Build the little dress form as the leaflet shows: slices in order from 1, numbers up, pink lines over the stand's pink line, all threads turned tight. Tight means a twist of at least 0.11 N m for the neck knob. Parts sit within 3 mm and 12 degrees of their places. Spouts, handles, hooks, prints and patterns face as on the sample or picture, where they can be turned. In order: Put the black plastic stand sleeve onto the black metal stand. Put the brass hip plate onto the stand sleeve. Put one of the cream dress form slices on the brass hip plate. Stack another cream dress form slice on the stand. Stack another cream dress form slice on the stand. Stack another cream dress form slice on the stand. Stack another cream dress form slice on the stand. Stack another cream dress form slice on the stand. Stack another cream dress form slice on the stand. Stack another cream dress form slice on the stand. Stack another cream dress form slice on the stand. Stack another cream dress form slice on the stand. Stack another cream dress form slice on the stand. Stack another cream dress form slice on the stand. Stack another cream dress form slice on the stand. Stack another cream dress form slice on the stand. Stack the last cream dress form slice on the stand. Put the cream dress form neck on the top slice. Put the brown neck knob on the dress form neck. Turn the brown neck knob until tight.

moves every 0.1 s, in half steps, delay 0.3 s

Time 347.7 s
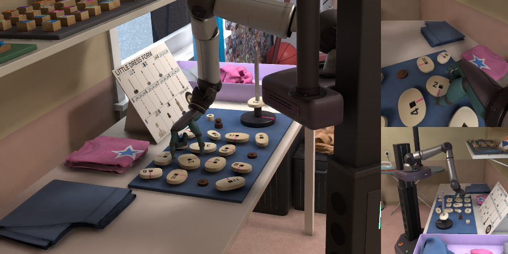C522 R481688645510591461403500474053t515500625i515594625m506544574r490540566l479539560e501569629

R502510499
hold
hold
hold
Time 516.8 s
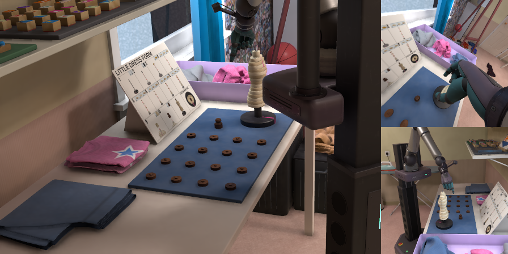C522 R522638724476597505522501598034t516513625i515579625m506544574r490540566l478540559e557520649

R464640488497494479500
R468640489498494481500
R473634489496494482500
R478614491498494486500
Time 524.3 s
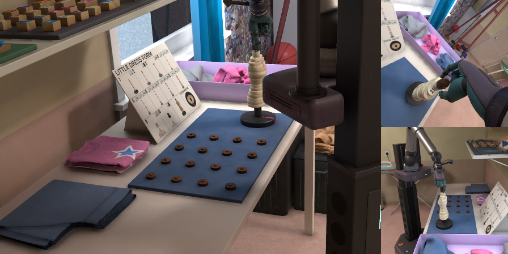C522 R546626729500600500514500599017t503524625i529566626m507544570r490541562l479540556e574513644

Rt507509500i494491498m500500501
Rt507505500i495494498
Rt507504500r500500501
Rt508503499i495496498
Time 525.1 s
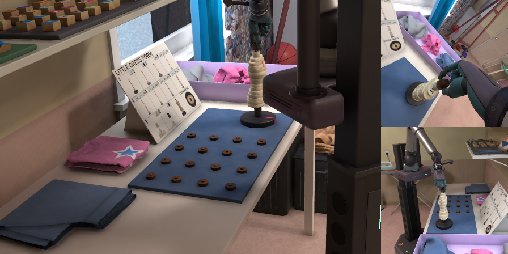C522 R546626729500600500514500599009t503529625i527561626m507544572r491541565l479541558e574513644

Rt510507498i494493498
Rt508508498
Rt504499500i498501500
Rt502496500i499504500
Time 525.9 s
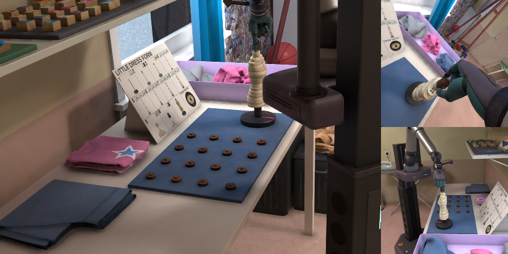C522 R546626729500600500514500599019t517522625i515569626m507544573r491541565l479541559e574513644

Rt484508500i514492500
Rt492509500i507492499
Rt501509500i499492499
Rt506510499i495491498
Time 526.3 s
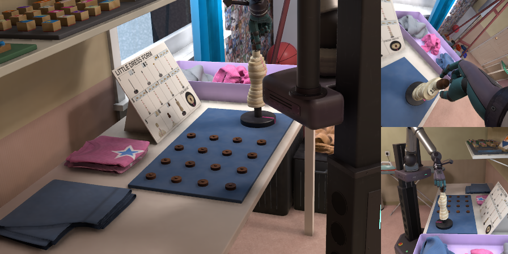C522 R546626729500600500514500599015t500525625i531565626m507544573r491541565l479541559e574513644

Rt508506500i495493499
hold
Rt508503500i496496499
Rt509503499i495496498
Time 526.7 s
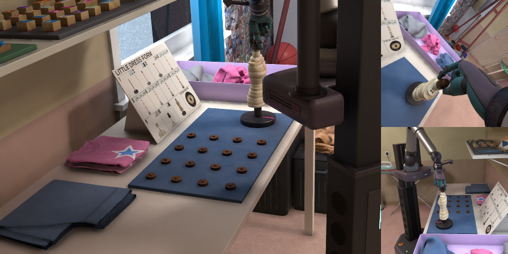C522 R546626729500600500515500599004t500532625i530559626m507544573r491541565l479541559e574513644

Rt510503499i493497498
Rt511504499i492496498
Rt512505499i492495498
Rt511506498i493494498
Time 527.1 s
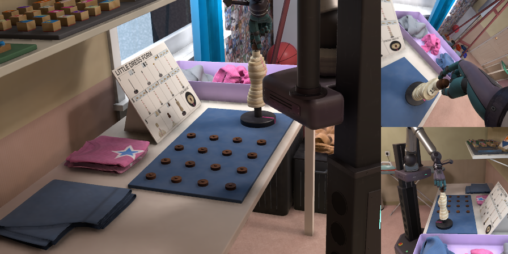C522 R546626729500600500514500599009t504528625i526562626m507544573r491541565l479541559e574513644

Rt509507498i495493498
Rt505500500i496500500
Rt503498500i498502500
Rt502495500i499504500
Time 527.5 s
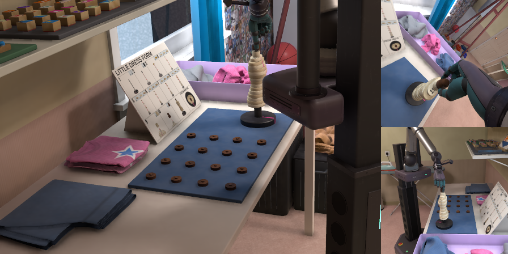C522 R546626729500600500514500599014t515525625i516565626m507544573r491541565l479541559e574513644

Rt498496499i501503499
Rt491498499i508501499
Rt484503500i514497500
Rt483508500i516493500
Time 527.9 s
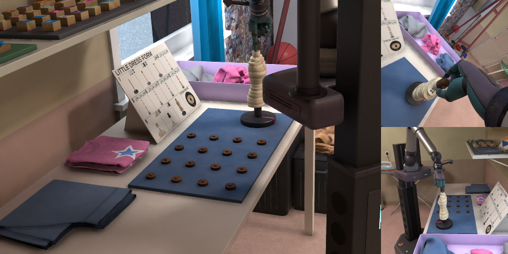C522 R546626729500600500514500599020t517521625i515569626m507544573r491541565l479541559e574513644

Rt489509500i510492500
Rt498509500i502492499
Rt504509500i496492499
Rt507509499i495492498
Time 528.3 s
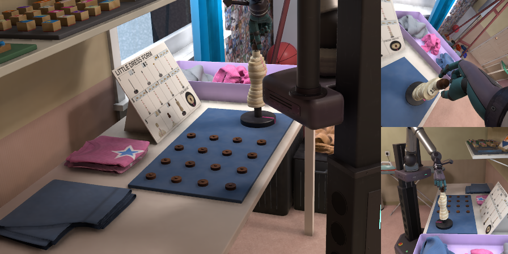C522 R546626729500600500514500599012t498527625i532563626m507544573r491541565l479541559e574513644

Rt507505500i496494499
Rt507503500i495495498
Rt508503500i494496498
Rt509503499i493497498
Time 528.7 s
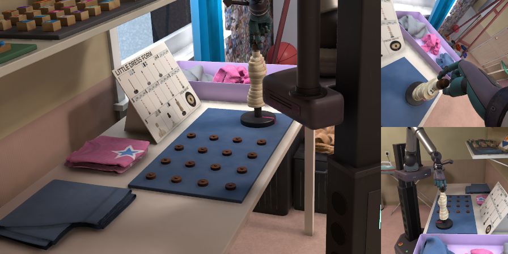C522 R546626729500600500515500599004t500532625i531559626m507544573r491541565l479541559e574513644

Rt511503499i493496498
Rt512504499i493495498
Rt512506499i493494498
Rt510507498i494493498
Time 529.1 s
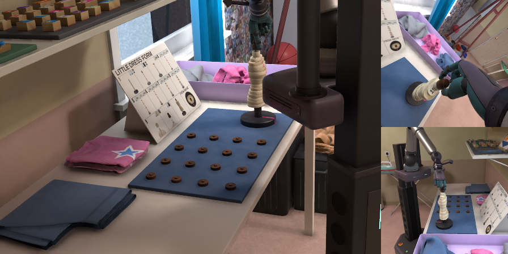C522 R546626729500600500514500599011t505527625i524563626m507544573r491541565l479541559e574513644

Rt508508498
Rt504499500i498501500
Rt502496500i499504500
Rt500495500i499504500
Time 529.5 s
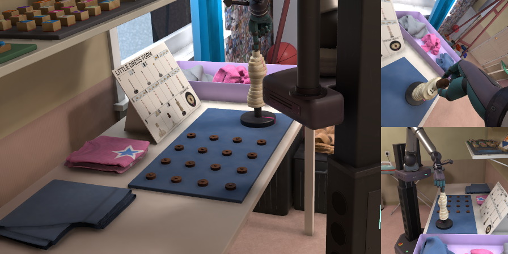C522 R546626729500600500514500599014t516525625i516565626m507544573r491541565l479541559e574513644

Rt494497500i504503500
Rt487501500i512499500
Rt482506500i516494500
Rt485508499i513492499
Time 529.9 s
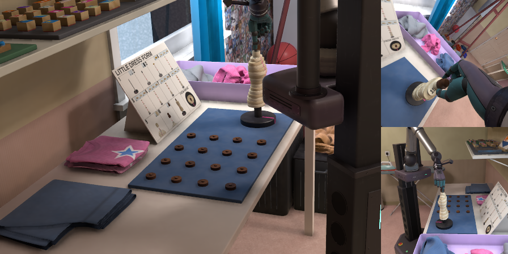C522 R546626729500600500514500599021t515521625i516569626m507544573r491541565l479541559e574513644

Rt494509499i505492499
Rt503509500i499492499
Rt507509500i495491499
Rt507505500i495494499
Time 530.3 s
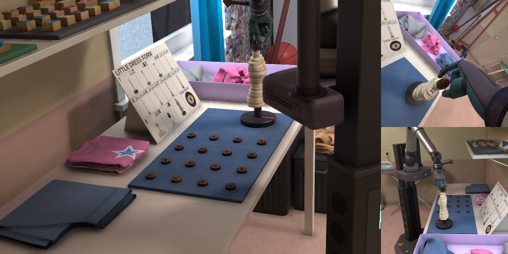C522 R546626729500600500514500599010t497528625i533562626m507544573r491541565l479541559e574513644

R502500499t507504500
Rt508503500i495496498
Rt509503500i494497498
Rt511503499i493497498
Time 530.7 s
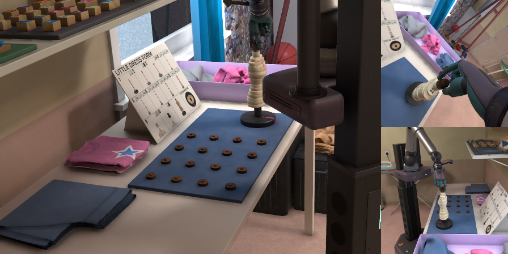C522 R546626729500600500514500599005t500531625i530559626m507544573r491541565l479541559e574513644

Rt511504499i492496498
Rt511505498i492495498
Rt510507498i493494498
Rt509508498
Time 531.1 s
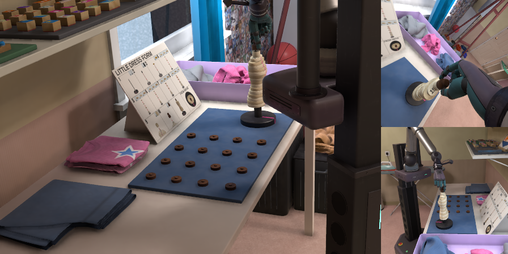C522 R546626729500600500514500599012t507527625i523563626m507544573r491541565l479541559e574513644

Rt505500500i498501500
Rt503497500i499503500
Rt502496500i499504500
Rt498497500i502503500
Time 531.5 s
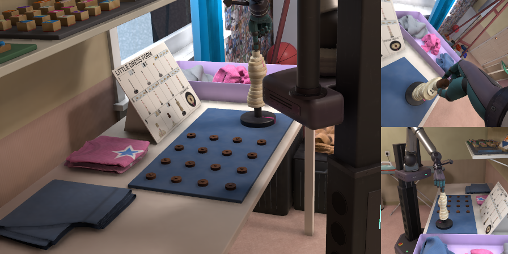C522 R546626729500600500514500599015t516525625i515566626m507544573r491541565l479541559e574513644

Rt490499500i509501500
Rt483504500i515496500
Rt483508500i515493500
Rt490509499i508492499
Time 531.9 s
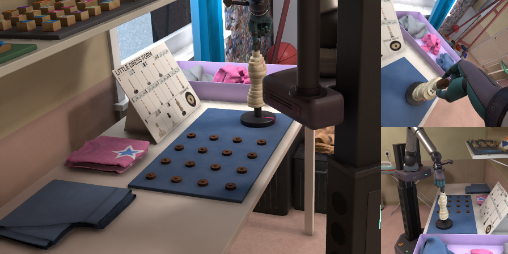C522 R546626729500600500514500599021t513521625i518569626m507544573r491541565l479541559e574513644

Rt500509499i501492499
Rt506509499i496491498
Rt507508500i495492499
Rt507504500i496495499
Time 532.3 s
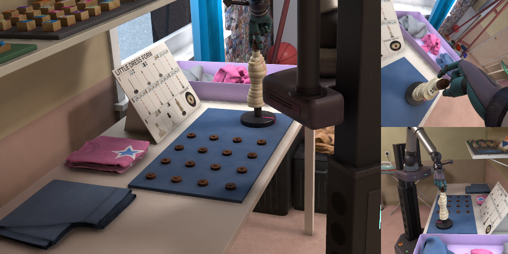C522 R546626729500600500514500599007t498531625i532560625m507544573r491541565l479541559e574513644

Rt507504500i495496498
Rt509503500i494496498
Rt510503499i493497498
Rt511504499i492496498
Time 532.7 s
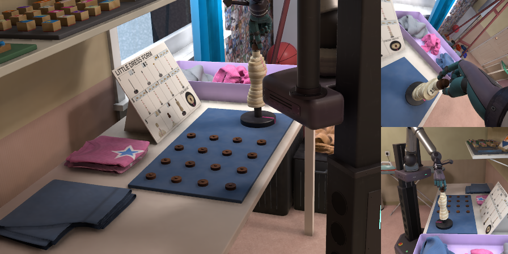C522 R546626729500600500514500599006t501531625i530559626m507544573r491541565l479541559e574513644

Rt511505499i492495498
Rt511506498i493494498
Rt510507498i495493498
Rt508508498
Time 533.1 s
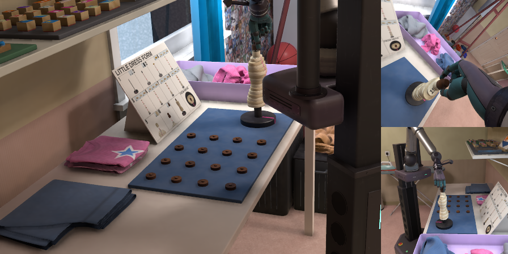C522 R546626729500600500514500599013t509526625i521564626m507544573r491541565l479541559e574513644

Rt503498500i498502500
Rt502496500i499505500
Rt500496500i500505500
Rt493498500i506502500
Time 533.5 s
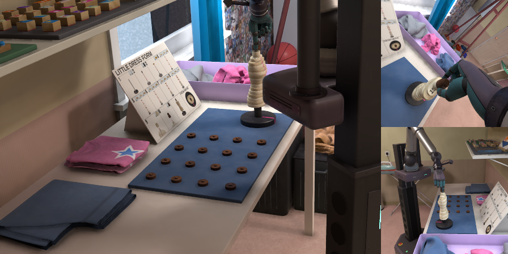C522 R546626729500600500514500599015t517524625i515565626m507544573r491541565l479541559e574513644

Rt485502500i513498500
Rt482507500i516493500
Rt488509500i512492500
Rt496509499i504492499
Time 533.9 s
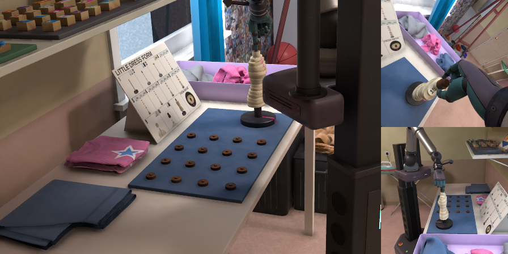C522 R546626729500600500514500599020t509521625i522569626m507544573r491541565l479541559e574513644

Rt503509499i497491498
Rt506508499i494491498
Rt507505500i495494499
Rt508504500i496495499
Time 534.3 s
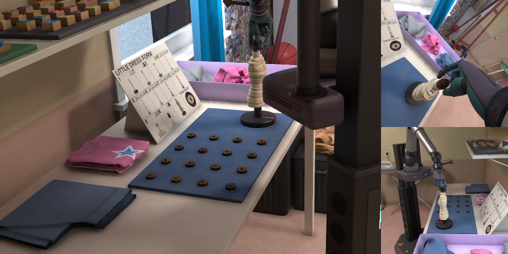C522 R546626729500600500514500599005t499532625i531559625m507544573r491541565l479541559e574513644

Rt508503500i495496498
Rt510503500i494497498
Rt511503499i493497498
Rt511504499i492496498
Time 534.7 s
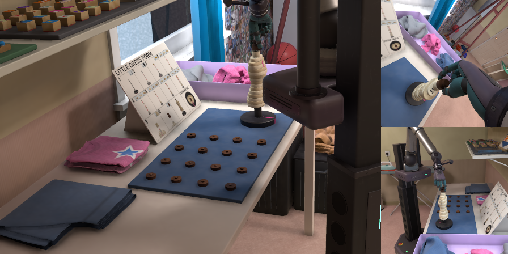C522 R546626729500600500514500599006t501530625i529560626m507544573r491541565l479541559e574513644

Rt511505498i492495498
Rt511507498i494494498
Rt509508498
Rt505500500i498501500
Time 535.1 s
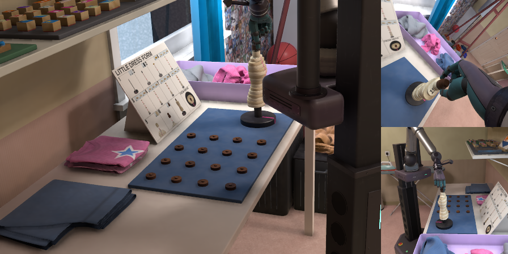C522 R546626729500600500514500599014t510525625i519565626m507544573r491541565l479541559e574513644

Rt502496500i498504500
Rt501496500i499504500
Rt496497500i503503500
Rt488500500i510500500
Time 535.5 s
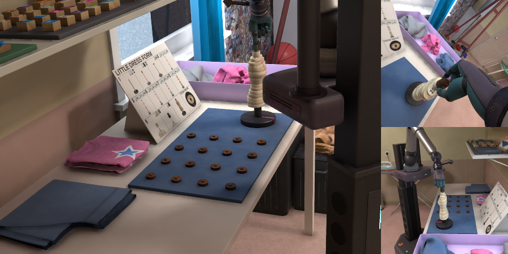C522 R546626729500600500514500599017t517524625i515567626m507544573r491541565l479541559e574513644

Rt483505500i516495500
Rt484508500i514492500
Rt492509500i507492500
Rt501509500i499492499
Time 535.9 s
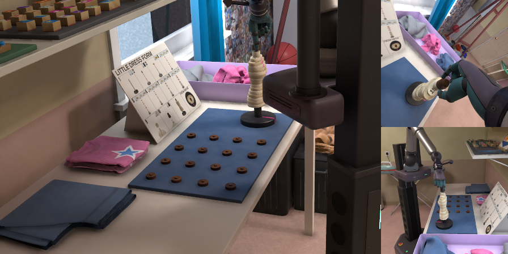C522 R546626729500600500514500599019t506522625i525568626m507544573r491541565l479541559e574513644

Rt507510499i495491498
Rt508506500i495493498
hold
Rt508503500i495496499
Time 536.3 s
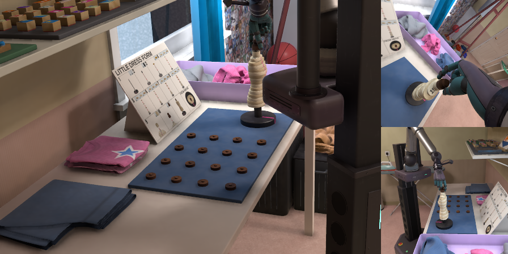C522 R546626729500600500514500599005t499532625i531559626m507544573r491541565l479541559e574513644

Rt509503499i494496498
Rt510503499i493497498
Rt511504499i493496498
Rt511505499i492495498
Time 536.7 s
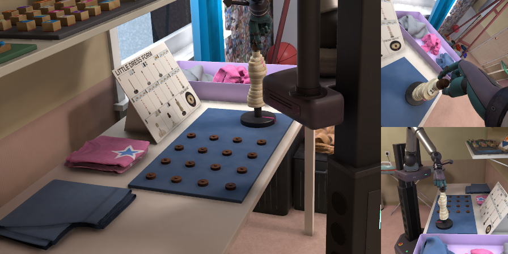C522 R546626729500600500514500599008t502529625i528561626m507544573r491541565l479541559e574513644

Rt511506498i493494498
Rt509507498i495493498
Rt505500500i497500500
R501498497t503498500i498503500
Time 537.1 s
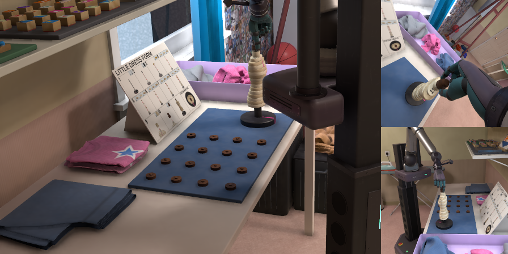C522 R546626729500600500514500599014t512525625i518565626m507544573r491541565l479541559e574513644

Rt502496500i499505500
Rt499496499i501504499
Rt492498500i508501500
Rt484503500i514497500
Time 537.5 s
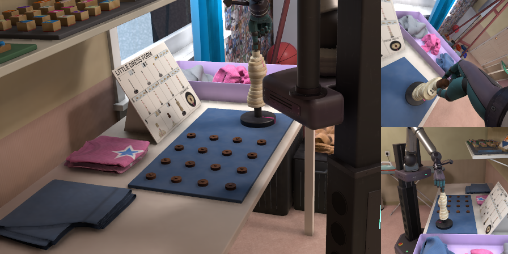C522 R546626729500600500514500599018t517523625i514568626m507544573r491541565l479541559e574513644

Rt483508500i516493500
Rt489509500i510492500
Rt498509500i503492499
Rt504509499i496491498
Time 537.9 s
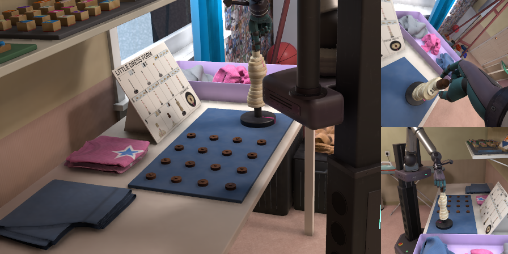C522 R546626729500600500514500599017t502524625i529566626m507544573r491541565l479541559e574513644

Rt507509499i494491498
Rt507505500i495495499
Rt507503500
Rt508503499i495496498
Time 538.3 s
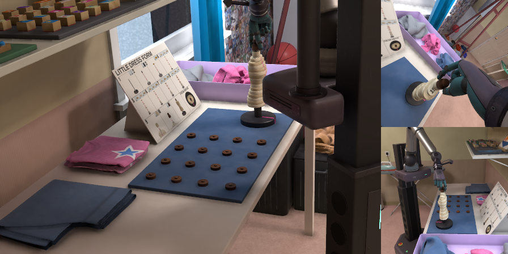C522 R546626729500600500515500599004t500532625i531558625m507544573r491541565l479541559e574513644

Rt510503499i494497498
Rt511503499i493497498
Rt511504499i492496498
Rt511506498i492495498
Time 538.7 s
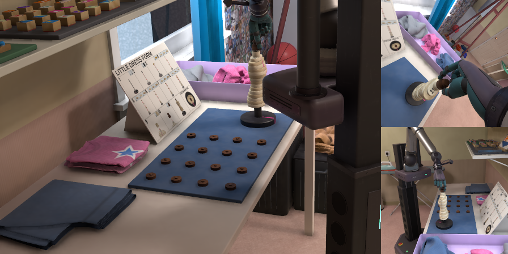C522 R546626729500600500514500599009t503529625i527561626m507544573r491541565l479541559e574513644

Rt510507498i494493498
Rt508508498
Rt504499500i498501500
Rt502496500i499504500
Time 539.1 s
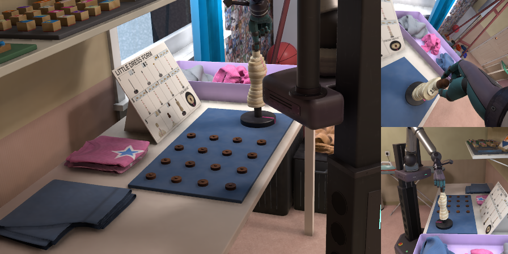C522 R546626729500600500514500599014t514525625i517565626m507544573r491541565l479541559e574513644

Rt500495500i499504500
Rt494497500i504503500
Rt487501500i512499500
Rt482506500i516494500
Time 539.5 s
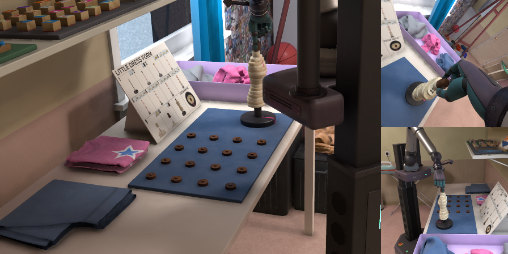C522 R546626729500600500514500599019t517522625i515568626m507544573r491541565l479541559e574513644

Rt485508500i513492500
Rt494509500i505492499
Rt503509500i499492499
Rt507510499i495491498
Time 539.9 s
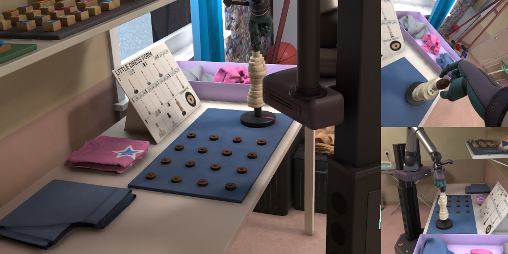C522 R546626729500600500514500599014t499525625i531564626m507544573r491541565l479541559e574513644

Rt507505500
Rt507504500i495495499
Rt508503500i495496499
Rt509503499i494496498
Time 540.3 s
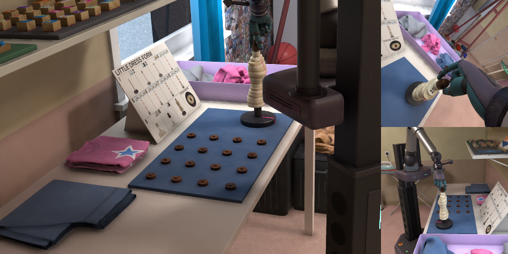C522 R546626729500600500515500599004t500532625i531558625m507544573r491541565l479541559e574513644

Rt510503499i493496498
Rt511504499i492496498
Rt511505499i492495498
Rt511507498i493494498
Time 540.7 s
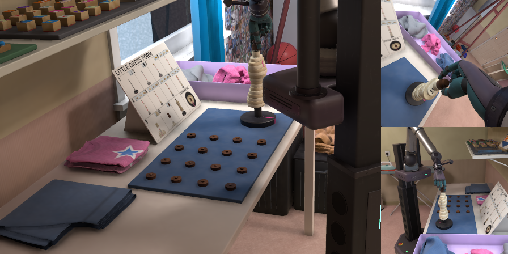C522 R546626729500600500514500599010t505528625i526562626m507544573r491541565l479541559e574513644

Rt509508498
Rt504500500i497501500
Rt503497500i499503500
Rt502495500i499504500
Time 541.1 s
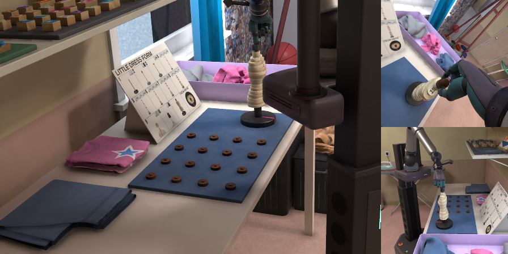C522 R546626729500600500514500599014t515525625i516565626m507544573r491541565l479541559e574513644

Rt498496499i502503499
R502500499t489499500i509501500
Rt483505500i515496500
Rt483508500i515492500
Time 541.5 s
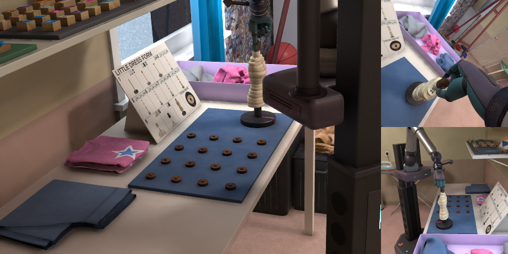C522 R546626729500600500514500599021t517521625i515569626m507544573r491541565l479541559e574513644

Rt491509499i509492499
Rt500509499i501492499
Rt505509500i495492499
Rt506508500i494492499
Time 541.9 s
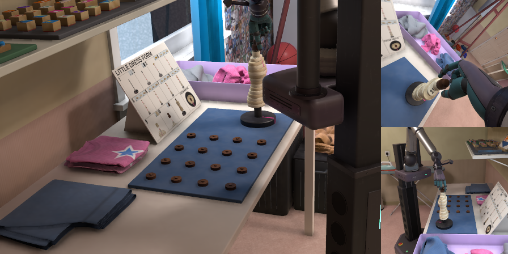C522 R546626729500600500514500599011t498527625i533562626m507544573r491541565l479541559e574513644

Rt507505500i496495499
Rt508504500i496496498
Rt509503500i495497498
Rt510503499i493497498
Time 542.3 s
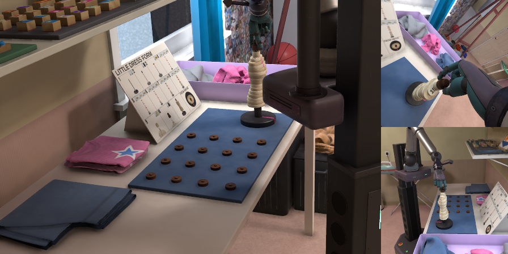C522 R546626729500600500514500599005t500532625i530558626m507544573r491541565l479541559e574513644

Rt511503499i492497498
Rt511505498i492496498
Rt511506498i493494498
Rt510507498i495493498
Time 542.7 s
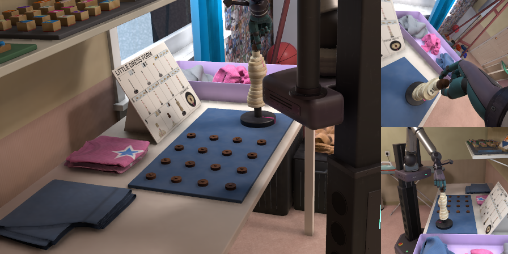C522 R546626729500600500514500599011t506527625i524563626m507544573r491541565l479541559e574513644

hold
Rt503499500i498502500
R501498497t502496500i499505500
Rt500496500
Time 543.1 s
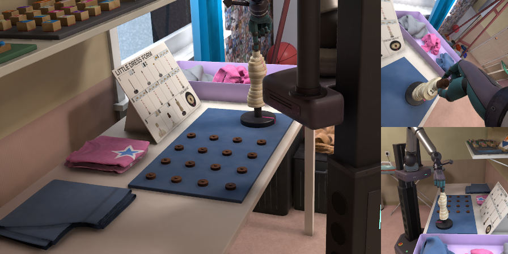C522 R546626729500600500514500599015t516525625i515565626m507544573r491541565l479541559e574513644

Rt493498500i506502500
Rt485502500i513498500
Rt482507500i516493500
Rt488509500i512492500
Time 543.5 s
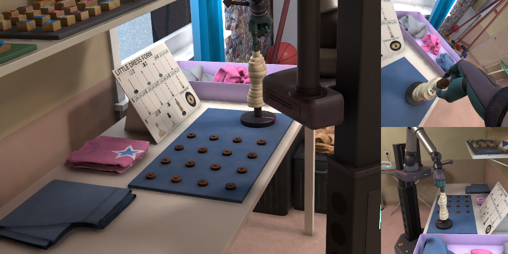C522 R546626729500600500514500599021t515521625i516569626m507544573r491541565l479541559e574513644

Rt496509499i504492499
Rt504509500i498492499
Rt507508499i495491498
Rt507505500i495494499
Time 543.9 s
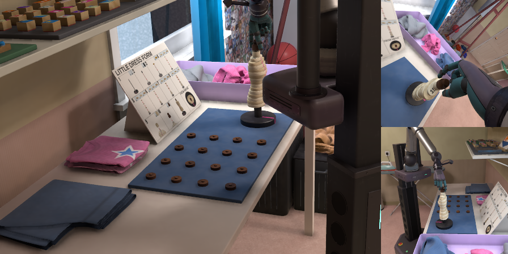C522 R546626729500600500514500599008t498529625i533561626m507544573r491541565l479541559e574513644

Rt507504500
Rt508503500i494496498
Rt509503500i493497498
Rt511503499i493497498
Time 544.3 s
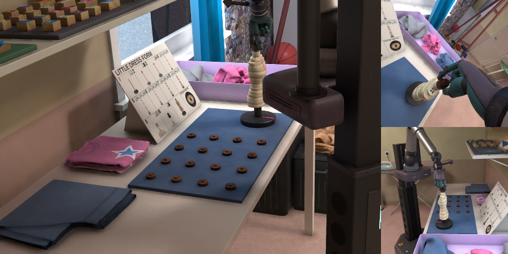C522 R546626729500600500514500599005t500531625i530559626m507544573r491541565l479541559e574513644

Rt511504499i492496498
Rt512505498i493495498
Rt510507498i493493498
Rt508508498
